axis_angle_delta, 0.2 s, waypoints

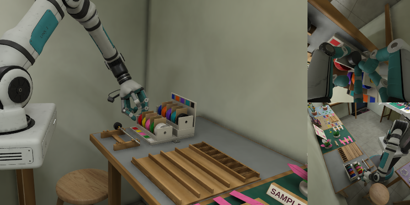R 490 373 50, 44 -39 -81, 89 32 33, 24, tips 0 -41 146, 26 -8 109, 6 3 143, -8 8 146, -26 -9 108. Base. Camera 300 -808 448, 19 94 -28, 98 -18 4

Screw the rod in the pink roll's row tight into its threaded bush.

position: 0.2 -0.3 -0.7; rotation: -0.26 0.97 0.03 8.3; gripper: 2.8; thumb: 0.0 0.0 0.0; index: 0.0 0.0 0.0; middle: 0.3 0.9 0.5; ring: 0.1 0.1 0.0; little: 0.0 0.0 0.0
base: 0.0 0.0 0.0
